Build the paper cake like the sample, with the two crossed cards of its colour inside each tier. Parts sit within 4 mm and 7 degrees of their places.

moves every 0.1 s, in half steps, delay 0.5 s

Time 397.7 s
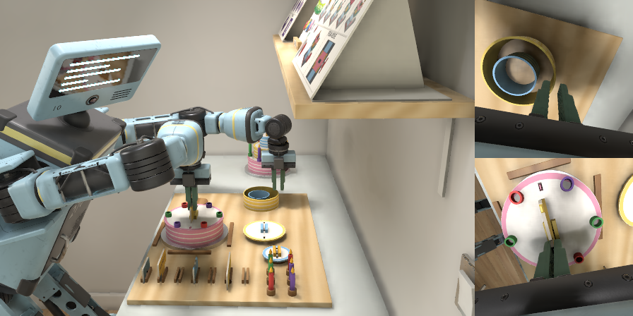C519 R465641555501600501600499495003e451580479 L532650610500600499600500495014e460599640

R500502500
hold
R500494500
R500480500
R501462497
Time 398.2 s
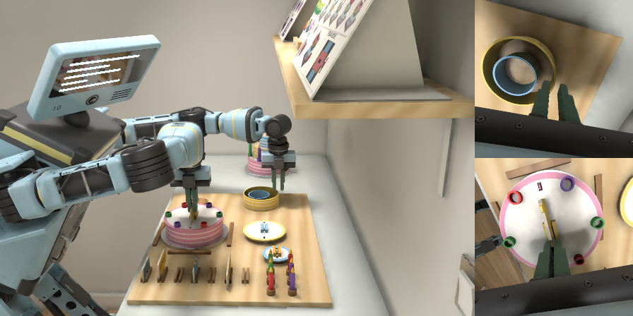C519 R465642555501600501600499495016e451580479 L532650610500600499600500495014e460599640

R506444488
R512442470500500500506
R525468441
R537496420
R541514409e481516429
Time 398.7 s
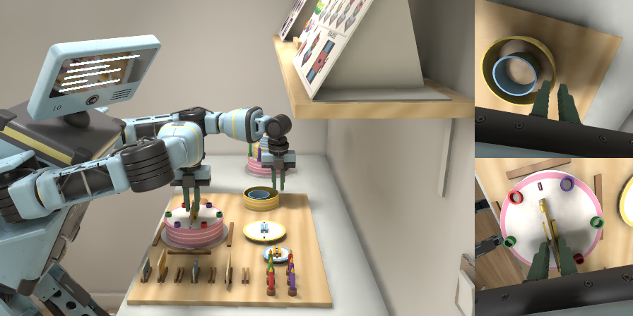C519 R465639555501600501600499495016e451579479 L532650610500600499600500495014e460599640

R541520409e478514431
R540522412
R540520412
R539522410
R539520410
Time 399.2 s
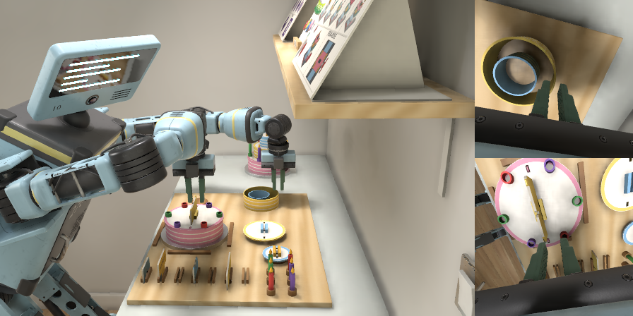C519 R471631541501600501600499495022e447578465 L532650610500600499600500495014e460599640

R540524412
R538530417
R533540426e483522470
R525544441e488516479
R514538464500502500500
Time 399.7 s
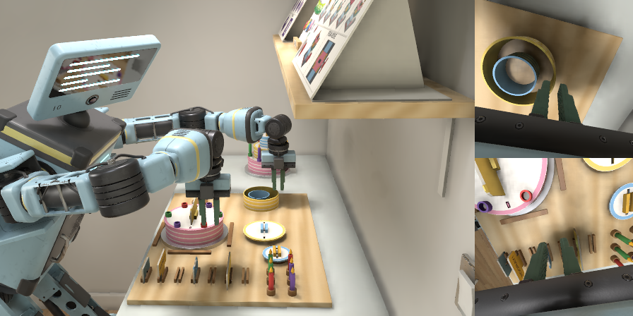C519 R482637517501600501600499495022e440584449 L532650610500600499600500495014e460599640

R506528486
R503516496
hold
hold
R500510500500498500497
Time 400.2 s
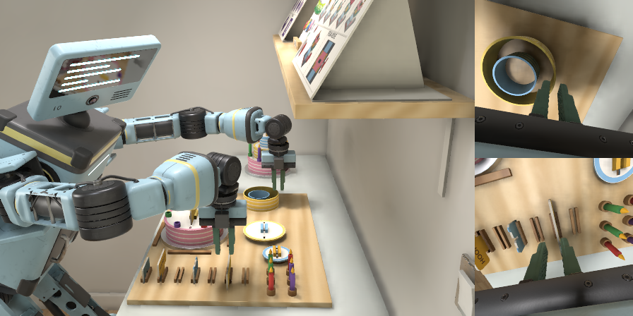C519 R491646498501600501600499495022e436589442 L532650610500600499600500495014e460599640

R500520500501498502500
R500528500501500502497
R501532502500500500497
R498528501498500501497
R498516501500500500497
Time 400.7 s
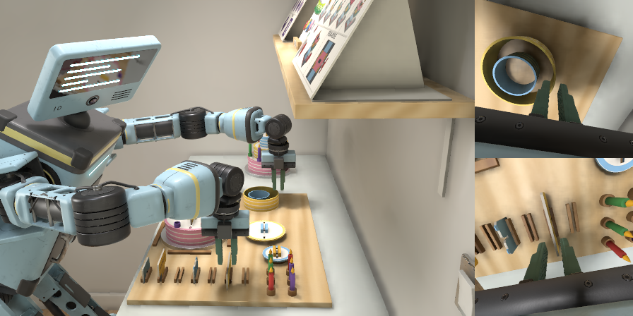C519 R491649497501600501600499494022e436591441 L532650610500600499600500495014e460599640

R500508500500500500497
R500504500500500500496
hold
R500500500500500500497
hold
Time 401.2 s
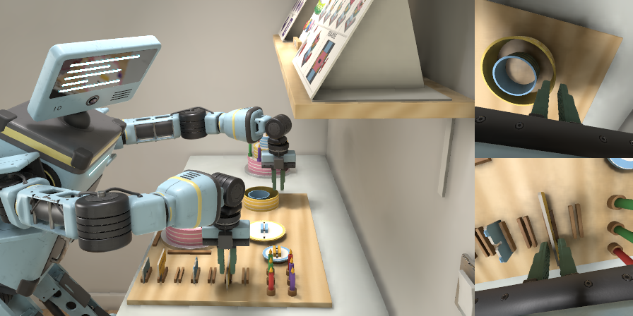C519 R491657497500600501600500495013e437594442 L532650610500600499600500495014e460599640

hold
hold
R499482498
R498462501500502500500
R494438514500510500500
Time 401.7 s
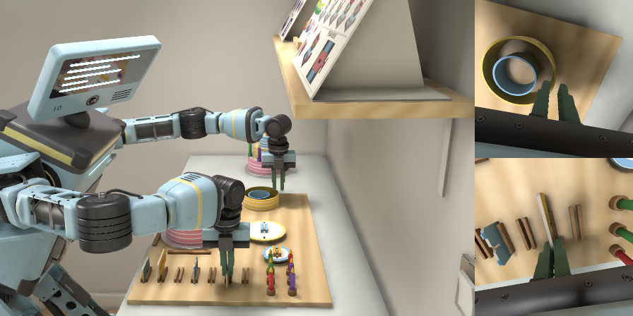C519 R491657497500600501600500495003e437594442 L532650610500600499600500495014e460599640

R485426529500520500500
R474428552500536500500
R464440573500552500500e514456533
R457456585500560500500e518456542
R455466590500564500500e520464546
